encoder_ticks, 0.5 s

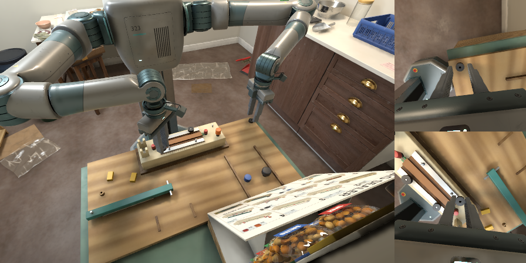R joints 90 29 -91 115 -91 89 -134, 520 -84 124, 0 -1 -100, 65 -76 1, 24. L joints 101 69 -117 130 82 -75 -30, 441 361 58, 0 0 -100, 100 -3 0, 40. Torso joints 674. Base. Camera 982 -131 688, -63 25 -73, 36 93 0
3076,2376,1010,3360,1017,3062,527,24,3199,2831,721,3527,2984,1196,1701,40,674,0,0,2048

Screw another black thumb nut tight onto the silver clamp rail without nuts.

3070,2343,1004,3369,1010,3053,414,0,3200,2831,722,3527,2984,1196,1701,40,674,0,0,2048
